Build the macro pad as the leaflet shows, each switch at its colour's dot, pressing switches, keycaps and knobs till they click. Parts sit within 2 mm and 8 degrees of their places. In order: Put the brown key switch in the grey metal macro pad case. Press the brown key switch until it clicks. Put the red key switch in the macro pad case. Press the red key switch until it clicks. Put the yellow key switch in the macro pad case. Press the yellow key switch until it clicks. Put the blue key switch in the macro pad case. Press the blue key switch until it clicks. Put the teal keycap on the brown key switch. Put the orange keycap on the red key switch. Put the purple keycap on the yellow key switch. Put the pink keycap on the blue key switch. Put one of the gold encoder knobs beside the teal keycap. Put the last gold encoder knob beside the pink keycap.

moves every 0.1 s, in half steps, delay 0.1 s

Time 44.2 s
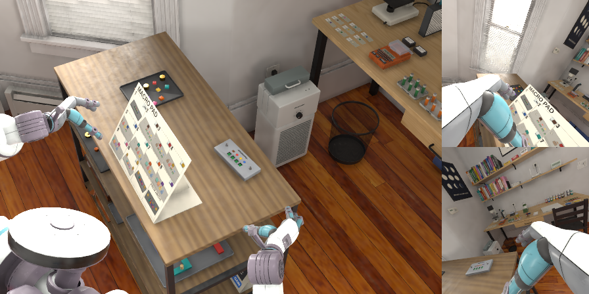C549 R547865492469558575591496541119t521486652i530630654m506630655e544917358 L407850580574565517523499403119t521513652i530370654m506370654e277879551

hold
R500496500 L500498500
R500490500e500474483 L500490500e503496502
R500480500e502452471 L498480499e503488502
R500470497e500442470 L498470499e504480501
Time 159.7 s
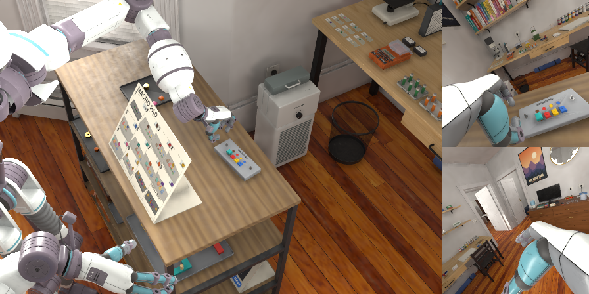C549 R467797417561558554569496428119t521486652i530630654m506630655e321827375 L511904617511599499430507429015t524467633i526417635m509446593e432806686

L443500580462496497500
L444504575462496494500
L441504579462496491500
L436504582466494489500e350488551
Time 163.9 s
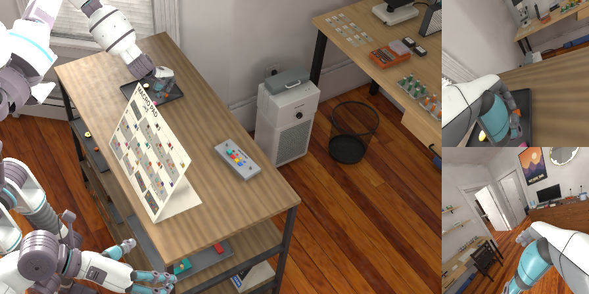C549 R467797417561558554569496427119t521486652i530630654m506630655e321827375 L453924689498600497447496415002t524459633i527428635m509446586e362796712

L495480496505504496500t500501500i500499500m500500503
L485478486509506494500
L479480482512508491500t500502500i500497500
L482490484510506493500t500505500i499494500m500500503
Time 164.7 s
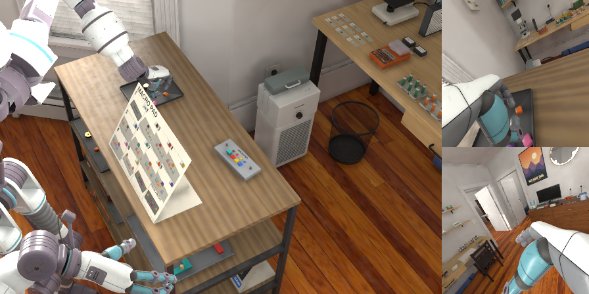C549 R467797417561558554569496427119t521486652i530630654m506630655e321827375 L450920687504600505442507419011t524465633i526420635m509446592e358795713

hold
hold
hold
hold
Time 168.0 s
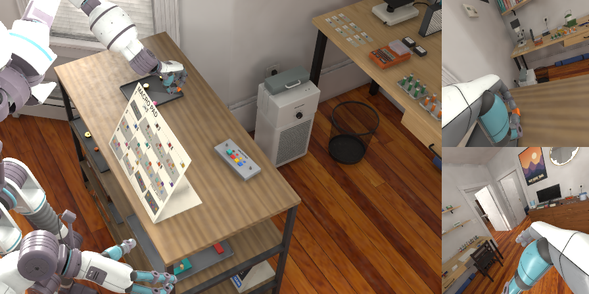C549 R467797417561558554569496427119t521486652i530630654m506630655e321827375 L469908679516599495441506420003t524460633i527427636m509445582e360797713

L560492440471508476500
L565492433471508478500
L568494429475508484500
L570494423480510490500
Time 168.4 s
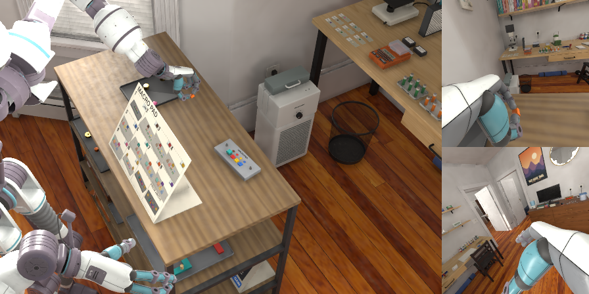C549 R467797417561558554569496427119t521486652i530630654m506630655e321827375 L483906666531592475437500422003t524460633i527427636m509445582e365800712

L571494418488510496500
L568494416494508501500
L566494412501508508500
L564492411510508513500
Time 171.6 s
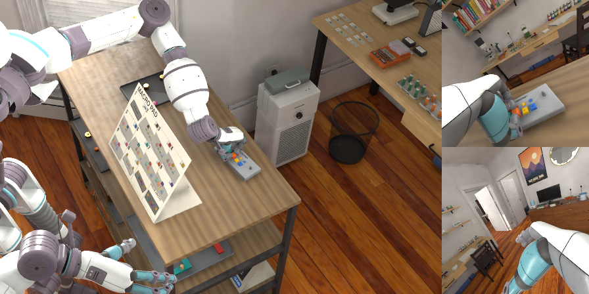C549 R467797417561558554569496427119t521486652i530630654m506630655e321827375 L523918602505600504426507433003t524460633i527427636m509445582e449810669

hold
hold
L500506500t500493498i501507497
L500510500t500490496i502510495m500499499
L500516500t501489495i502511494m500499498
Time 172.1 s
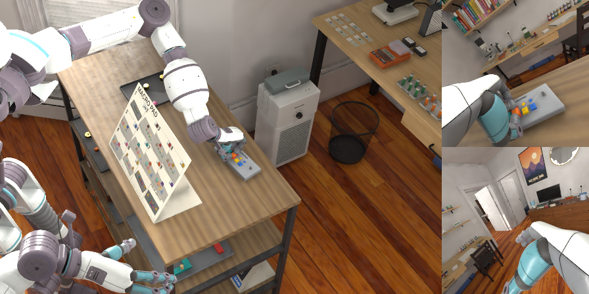C549 R467797417561558554569496427119t521486652i530630654m506630655e321827375 L523918602505600504426507433003t524460633i527427636m509445582e449810669

L500520500
L500520500t501489496m500500498
L499520502
L500520503
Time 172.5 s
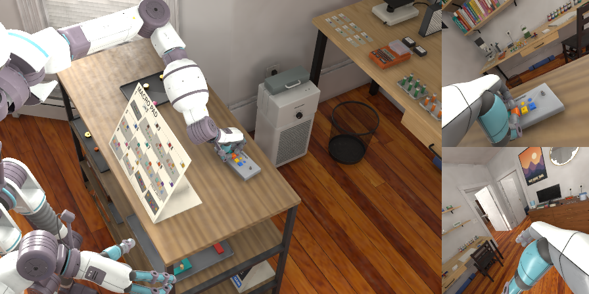C549 R467797417561558554569496427119t521486652i530630654m506630655e321827375 L523919602506600504426507433004t523460632i527427635m509444580e449811669

hold
hold
L500512503
L500508503
L499502502
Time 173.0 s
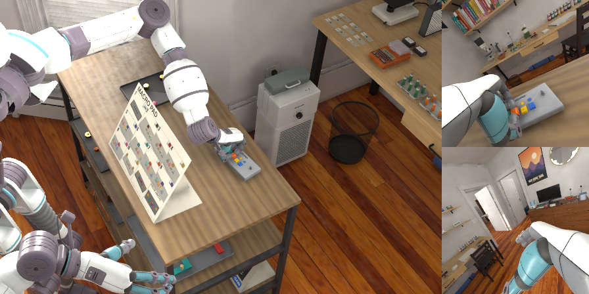C549 R467797417561558554569496427119t521486652i530630654m506630655e321827375 L523919602506600504426507433004t523460632i527427635m509444579e449811669

L499498502e501492498
L500496503
hold
hold
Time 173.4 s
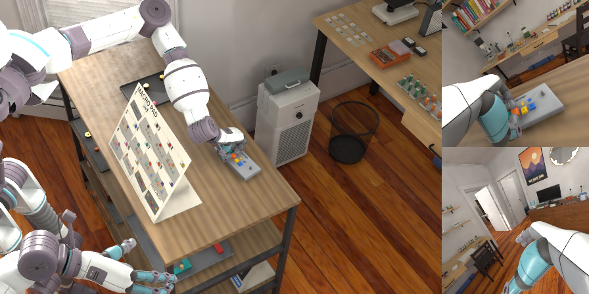C549 R467797417561558554569496427119t521486652i530630654m506630655e321827375 L523919602505600504426507434003t523460633i527427636m509444579e449810669

hold
L499498502
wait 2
Lt501494498i501506497
Lt500500499i500501500
Lt500501500i500499500
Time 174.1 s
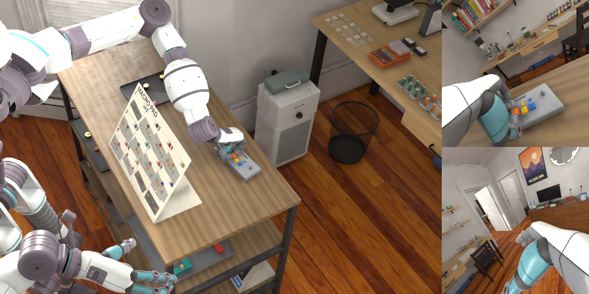C549 R467797417561558554569496427119t521486652i530630654m506630655e321827375 L523919602505600504426507433004t523459633i527427636m509444579e449810669

hold
Lt500502500i500498500
Li500498500
Lt500505500i499495500m500500501
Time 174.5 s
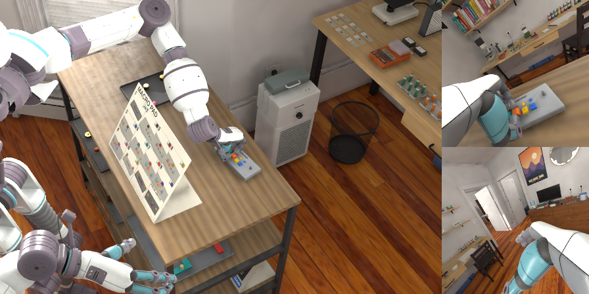C549 R467797417561558554569496427119t521486652i530630654m506630655e321827375 L522918602505600504426507433006t523461633i527426636m509444579e449810669

Lt501507500i499492499m500501506
Lt501505500m500500507
L500500500t501501500m500500507
Lm500500507
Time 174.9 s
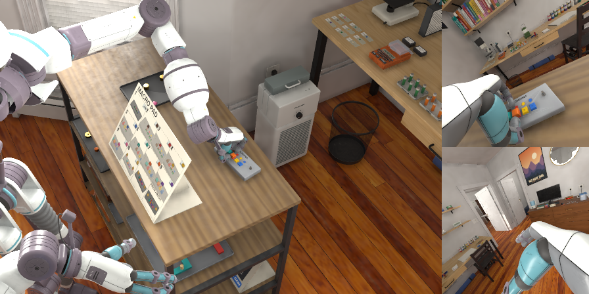C549 R467797417561558554569496427119t521486652i530630654m506630655e321827375 L523918602505600504426507433016t524467633i526418635m509445585e449810669

Lm500501506
Lm500500504
L500500500m500500502
L500492500
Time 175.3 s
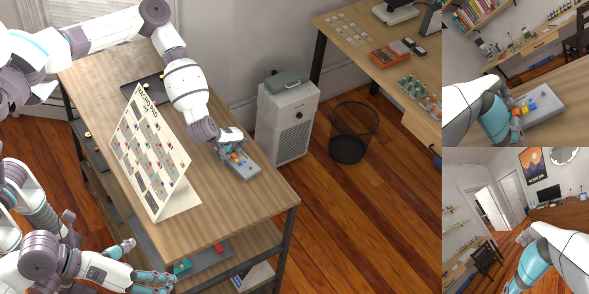C549 R467797417561558554569496427119t521486652i530630654m506630655e321827375 L523918602505600504426507433015t524466633i526417635m509446592e449810669

L500480500
L498464503
L490446510
L475440531496502499500
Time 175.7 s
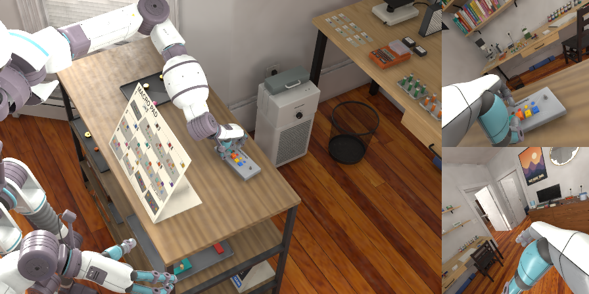C549 R467797417561558554569496427119t521486652i530630654m506630655e321827375 L522913603505600504426507433015t524466633i526417635m509446592e448809670

L455448557488504499500e422472581
L440468577478506496500
L434482588469508495500
L435492591463510493500
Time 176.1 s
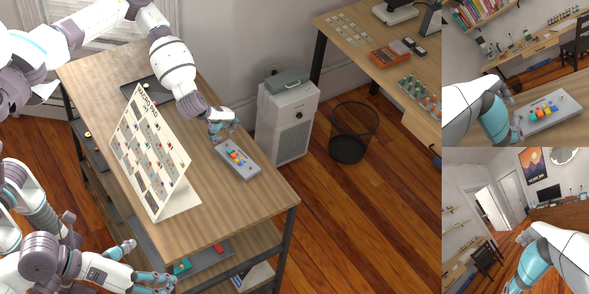C549 R467797417561558554569496427119t521486652i530630654m506630655e321827375 L514904612507600496424503435015t524466633i526417635m509446592e432804686

L438496586463510490500
L437500585465508487500
L434502588468508483500
L428504591473510482500e331494546
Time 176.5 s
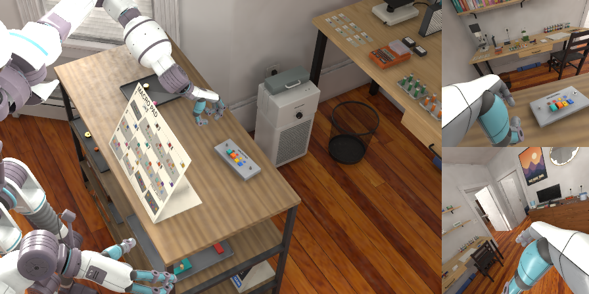C549 R467797417561558554569496427119t521486652i530630654m506630655e321827375 L501903629513595471420493441015t524466633i526417635m509446592e399804705

L424506593483510482500e342496532
L421506589493508482500
L418508586502508484500
L419508582510508487500
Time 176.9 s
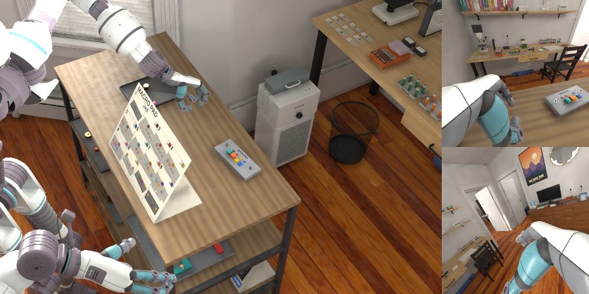C549 R467797417561558554569496427119t521486652i530630654m506630655e321827375 L484903649523588458415498448015t524466633i526417635m509446592e366803712

L419506579513508490500
L417506575519506494500
L416506569527506500500
L419508562532506507500
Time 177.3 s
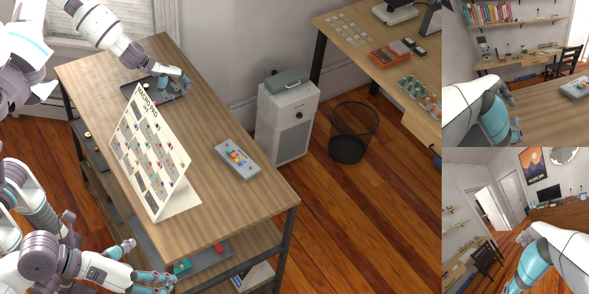C549 R467797417561558554569496427119t521486652i530630654m506630655e321827375 L467904666527591468412509453015t524466633i526417635m509446592e341800712

L422510554533506512500
L420514547532506517500
L415518544532506521500
L413526537527506520500
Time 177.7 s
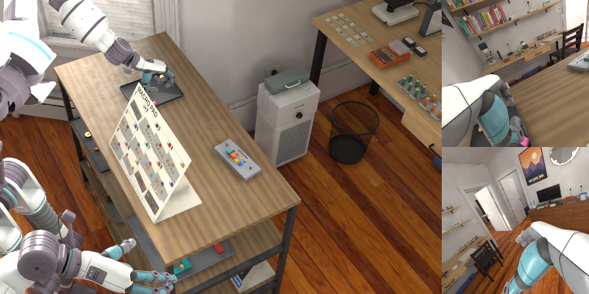C549 R467797417561558554569496427119t521486652i530630654m506630655e321827375 L449907678517598490409512460015t524466633i526417635m509446592e330791709

L416538525520506517500
L434546515512504511500
L461546506505502506500
L483538502
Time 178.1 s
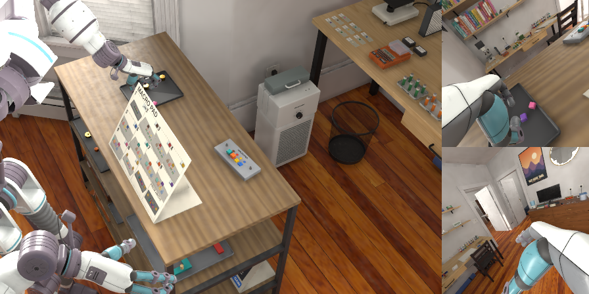C549 R467797417561558554569496427119t521486652i530630654m506630655e321827375 L433915684507600502407508464015t524466633i526417635m509446592e326785708

L497524500
L500512500
hold
hold
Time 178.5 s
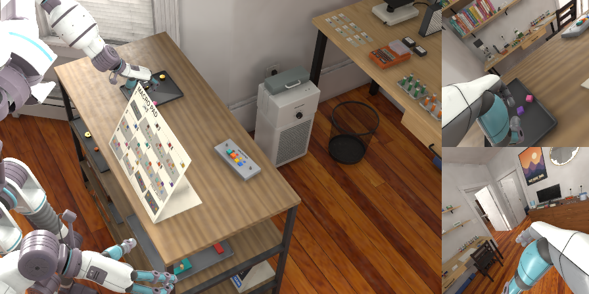C549 R467797417561558554569496427119t521486652i530630654m506630655e321827375 L432920684506600502407507464015t524466633i526417635m509446592e326789708

L500500500
hold
hold
hold
L511500498500502500500i500501500
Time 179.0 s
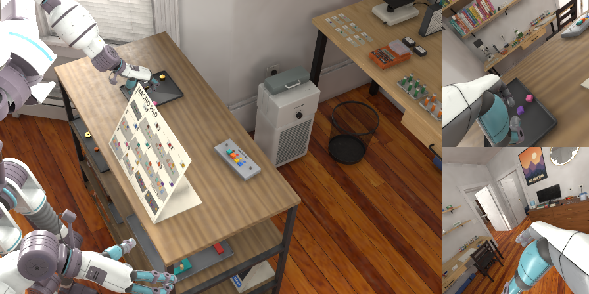C549 R467797417561558554569496427119t521486652i530630654m506630655e321827375 L432920684506600502407507464015t524466633i526417635m509446592e326789708

L521504498t500497499i500503499m500500498
L523514500t500499500i500501500m500500501
L517526500t500498500i500502500m500500499e516528505
L510526500t500500501m500500501
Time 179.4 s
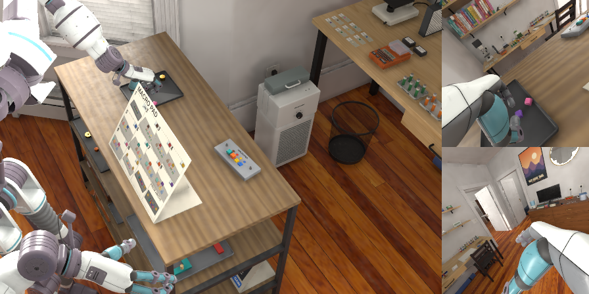C549 R467797417561558554569496427119t521486652i530630654m506630655e321827375 L435921684506600502406507465012t524465632i526419635m509446592e330790709

L503518500t500497500i501504500
L500508500t500496500i501505500
hold
Li500505500
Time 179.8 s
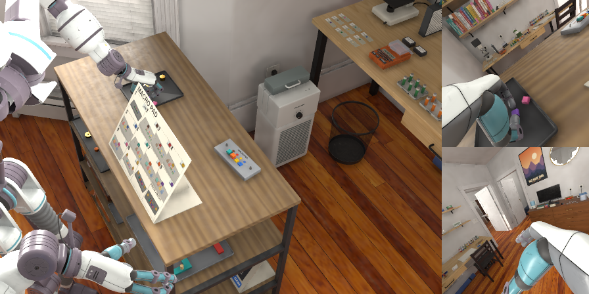C549 R467797417561558554569496427119t521486652i530630654m506630655e321827375 L436925684506600502406507465007t524462633i527424635m509446592e332794710

Lt500498500i500505500
Lt500498500i500505500
Lt500501500i500501500
Lt500499499i500502499m500500499
Lt500497498i500502498m500501496
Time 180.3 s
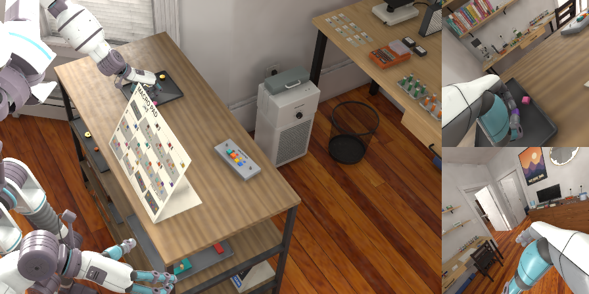C549 R467797417561558554569496427119t521486652i530630654m506630655e321827375 L436925684506600502406507465004t524461633i527428636m509446592e332794710

hold
Lt501496499i501504499m500500496
Lm500500496
Lm500500496
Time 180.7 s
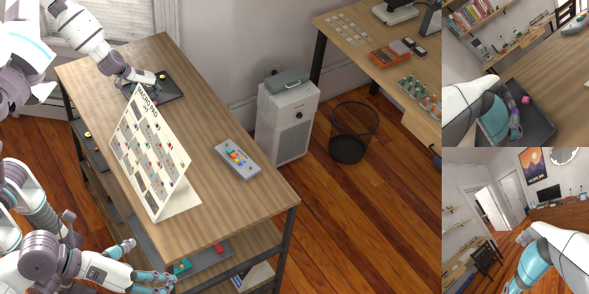C549 R467797417561558554569496427119t521486652i530630654m506630655e321827375 L436925684506600502406507465003t524460633i527428636m509446588e332794710

Lt500496499i500504498m500500496
L500490500
L502476501m500499497
L508454499
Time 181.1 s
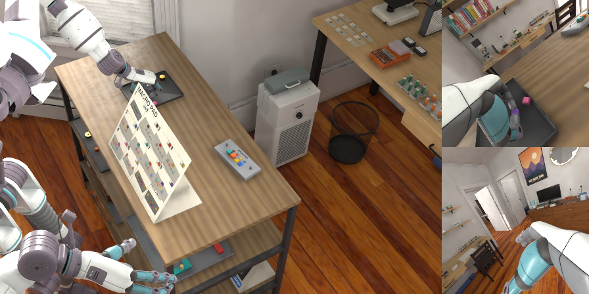C549 R467797417561558554569496427119t521486652i530630654m506630655e321827375 L437924684506600502406507465003t524461634i527428636m509446583e331794710

L522440497
L550442493496498495500
L578452486492496487500
L594464478486496479500
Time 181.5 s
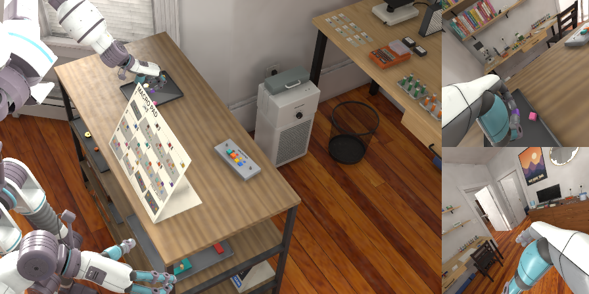C549 R467797417561558554569496427119t521486652i530630654m506630655e321827375 L444912683509600501407509464004t524461634i527428636m509445581e332787710

L595474473480494477500
L589484467474494475500
L584488461472494474500
L585490456471494478500
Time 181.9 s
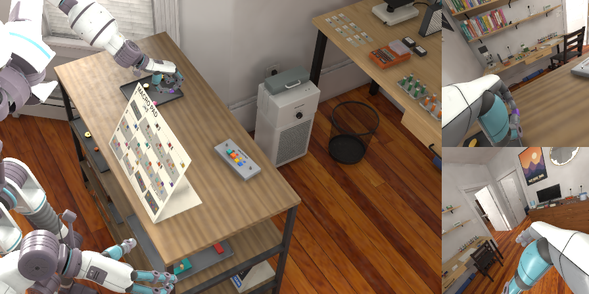C549 R467797417561558554569496427119t521486652i530630654m506630655e321827375 L464907676525596486411517458004t524461634i527428636m509445581e337796711

L587492450470494483500
L589492444474492491500
L588492436480492497500
L587492430485492504500
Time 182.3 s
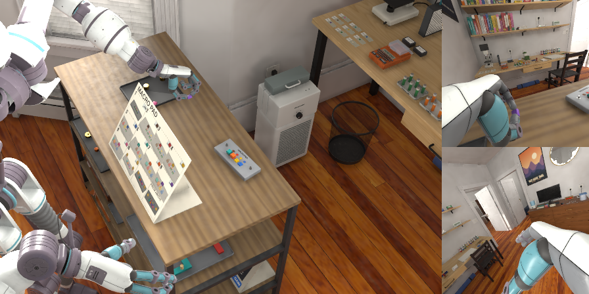C549 R467797417561558554569496427119t521486652i530630654m506630655e321827375 L481905666535589471414517451004t524461634i527428636m509445581e347808712

L584494428487494508500e624488498
L580492423488494509500e632476491
L577494420492492511500e632472484
L573494415498492513500
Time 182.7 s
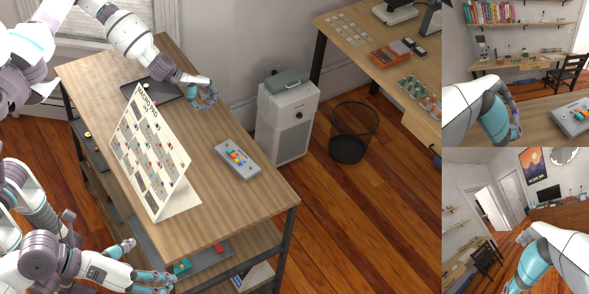C549 R467797417561558554569496427119t521486652i530630654m506630655e321827375 L500903648532587462417507445004t524461634i527428636m509445581e372807712

L571496411505492516500
L566492407516492519500
L559496407525492524500
L552498407530492523500
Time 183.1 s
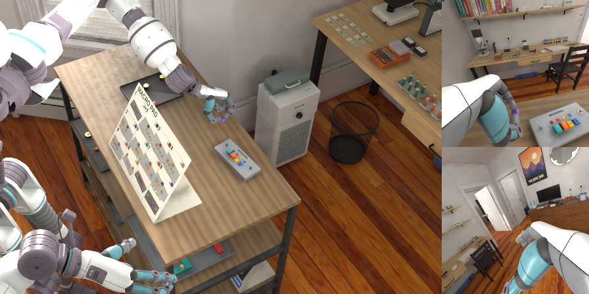C549 R467797417561558554569496427119t521486652i530630654m506630655e321827375 L514903630522592469420499440004t524461634i527428636m509445581e401804704

L546502407532492521500e652486409
L540506405534492518500
L537512403534492515500
L528528406529492512500
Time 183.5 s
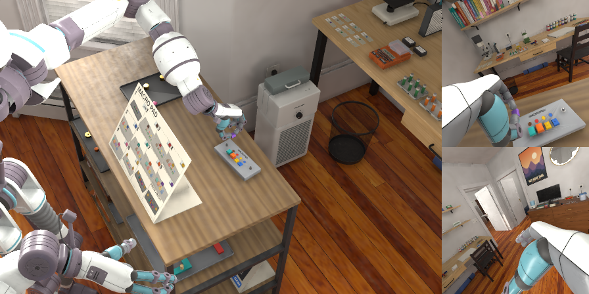C549 R467797417561558554569496427119t521486652i530630654m506630655e321827375 L523904611510599492423502436004t524461634i527428636m509445581e432802686

L520540420521494508500
L509546452512496504500e558514429
L503540480
L500530497
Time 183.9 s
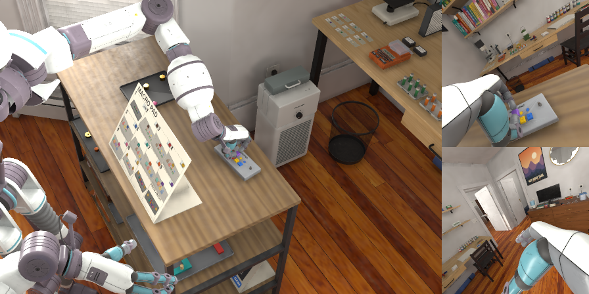C549 R467797417561558554569496427119t521486652i530630654m506630655e321827375 L527912598505600505426507433004t524461634i527428636m509445581e452804666

L497520500
hold
hold
hold
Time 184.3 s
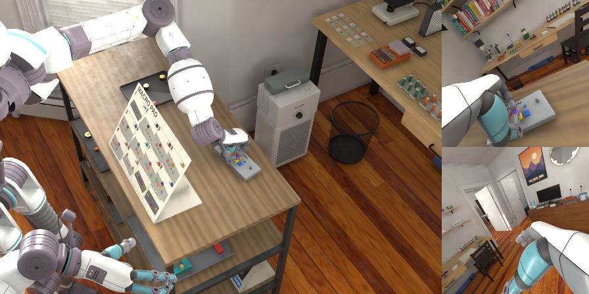C549 R467797417561558554569496427119t521486652i530630654m506630655e321827375 L526915598505600505426507433004t524461634i527428636m509445581e453806664

hold
hold
hold
hold
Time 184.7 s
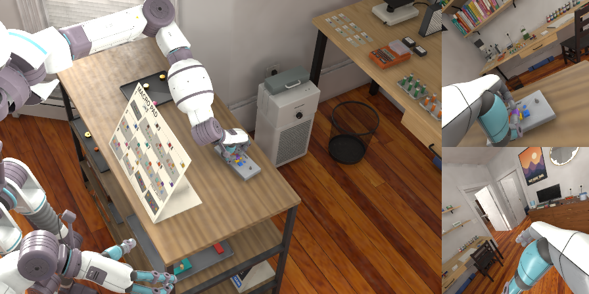C549 R467797417561558554569496427119t521486652i530630654m506630655e321827375 L526915597505600505426507433004t524461634i527428636m509445581e453806664

L500504503
L501508506
L500510503
L500508500
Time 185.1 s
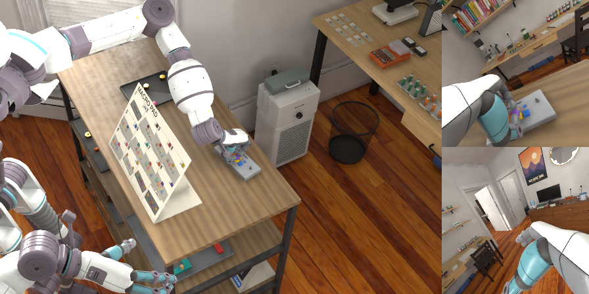C549 R467797417561558554569496427119t521486652i530630654m506630655e321827375 L526916598505600505426507433004t524461634i527428636m509445581e453806664

L500506500
L500506500
L500508500
L500508500
